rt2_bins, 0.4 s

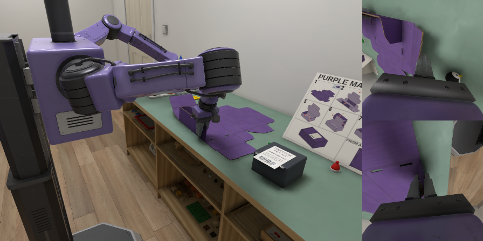R 496 -77 832, 0 24 -97, -100 2 0, 13. L 562 237 869, -1 -52 -85, 1 85 -52, 0. Base. Camera 9 -788 1274, 44 80 -42, 88 -48 1

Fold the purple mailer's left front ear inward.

0 127 129 127 120 127 128 231 135 93 147 117 128 129 255 128 128 128
